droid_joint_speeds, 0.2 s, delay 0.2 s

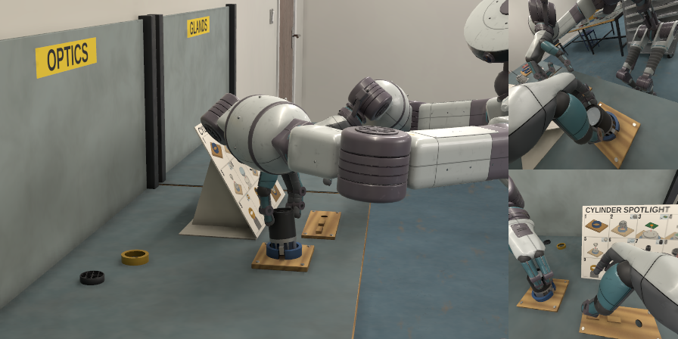R joints 110 43 -68 134 51 -75 99, 624 52 143, 0 54 -84, 100 1 1, 48, tips 21 11 153, 21 104 155, 8 55 93. L joints 131 59 -92 101 131 -86 -70, 633 249 104, -13 4 -99, 40 91 -1, 55, tips 22 -18 153, 33 -95 155, 9 -93 155. Torso joints 279. Base. Camera 149 1928 600, 30 -93 -22, -95 -31 1

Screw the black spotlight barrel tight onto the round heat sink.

[0.00, 0.00, 0.00, 0.00, 0.00, 0.00, 0.00, 0.60, 0.000, 0.000, 0.000, 0.000, 0.000, 0.000, 0.000, 0.000, 0.000, -0.01, 0.15, 0.07, 0.20, -0.10, 0.17, -0.07, 0.56, 0.000, -0.012, 0.000, 0.000, -0.011, 0.000, 0.000, 0.007, -0.003, 0.000, 0.000, 0.000, 0.00]
